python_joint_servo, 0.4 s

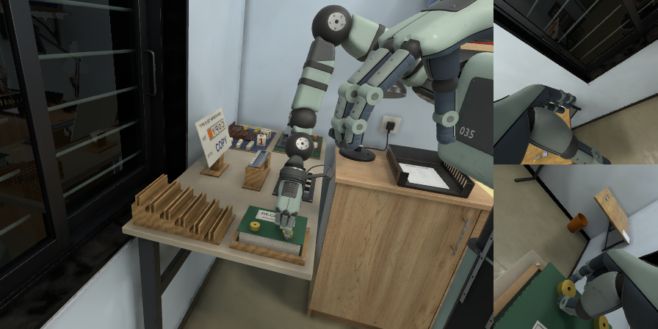R joints 116 15 8 112 -22 6 -76, 437 -109 886, 0 0 -100, 43 90 0, 11, tips 12 23 104, 13 56 105, 6 36 56, -9 34 51. L joints 155 44 55 108 70 -14 -30, 492 242 1245, 0 0 -100, -100 0 0, 81, tips 13 10 103, 18 -89 104, 3 -89 105, -11 -90 102. Torso joints 804. Base. Camera 662 471 1315, -17 -90 -40, -98 15 8
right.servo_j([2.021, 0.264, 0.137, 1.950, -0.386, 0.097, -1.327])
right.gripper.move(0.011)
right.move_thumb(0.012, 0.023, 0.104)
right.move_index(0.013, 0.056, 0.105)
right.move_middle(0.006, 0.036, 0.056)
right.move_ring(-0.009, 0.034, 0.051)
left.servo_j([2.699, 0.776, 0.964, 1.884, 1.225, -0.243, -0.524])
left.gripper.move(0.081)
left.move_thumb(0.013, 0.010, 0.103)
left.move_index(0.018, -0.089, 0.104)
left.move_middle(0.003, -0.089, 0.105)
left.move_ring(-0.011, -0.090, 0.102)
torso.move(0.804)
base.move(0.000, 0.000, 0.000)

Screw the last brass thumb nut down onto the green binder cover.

right.servo_j([2.034, 0.170, 0.299, 2.138, 0.056, 0.666, -0.486])
right.gripper.move(0.000)
right.move_thumb(0.013, 0.028, 0.103)
right.move_index(0.013, 0.050, 0.104)
right.move_middle(0.006, 0.037, 0.055)
right.move_ring(-0.009, 0.035, 0.049)
